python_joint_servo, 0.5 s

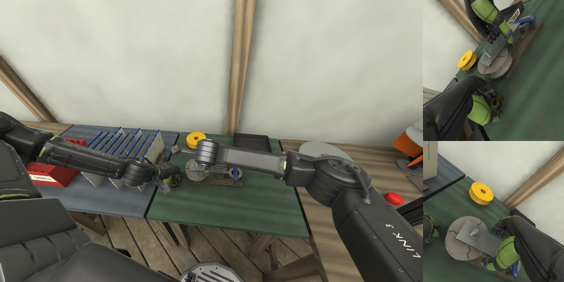R joints 79 -6 -94 85 -137 83 -93, 457 162 879, 0 0 -100, 99 16 0, 65, tips 15 6 124, 21 87 125, 4 87 125, -12 87 122, -26 83 111. L joints -58 110 17 132 17 -38 87, 365 289 817, 0 1 -100, -98 21 0, 32, tips 15 -23 124, 21 -71 126, 3 -70 125, -13 -65 122, -27 -68 110. Torso joints 399. Base. Camera 101 30 1374, 69 24 -68, 33 -94 0
right.servo_j([1.385, -0.113, -1.642, 1.488, -2.396, 1.451, -1.625])
right.gripper.move(0.065)
right.move_thumb(0.015, 0.006, 0.124)
right.move_index(0.021, 0.087, 0.125)
right.move_middle(0.004, 0.087, 0.125)
right.move_ring(-0.012, 0.087, 0.122)
right.move_little(-0.026, 0.083, 0.111)
left.servo_j([-1.019, 1.917, 0.298, 2.304, 0.292, -0.668, 1.525])
left.gripper.move(0.032)
left.move_thumb(0.015, -0.023, 0.124)
left.move_index(0.021, -0.071, 0.126)
left.move_middle(0.003, -0.070, 0.125)
left.move_ring(-0.013, -0.065, 0.122)
left.move_little(-0.027, -0.068, 0.110)
torso.move(0.399)
base.move(0.000, 0.000, 0.000)

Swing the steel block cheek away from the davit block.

right.servo_j([1.374, -0.114, -1.650, 1.482, -2.409, 1.442, -1.621])
right.gripper.move(0.048)
right.move_thumb(0.015, 0.014, 0.124)
right.move_index(0.021, 0.077, 0.125)
right.move_middle(0.004, 0.078, 0.125)
right.move_ring(-0.012, 0.078, 0.122)
right.move_little(-0.027, 0.090, 0.109)
left.servo_j([-0.659, 1.922, 0.093, 2.382, 0.513, -0.660, 1.387])
left.gripper.move(0.096)
left.move_thumb(0.017, 0.029, 0.113)
left.move_index(0.021, -0.121, 0.115)
left.move_middle(0.004, -0.122, 0.115)
left.move_ring(-0.013, -0.121, 0.112)
left.move_little(-0.028, -0.118, 0.092)
torso.move(0.398)
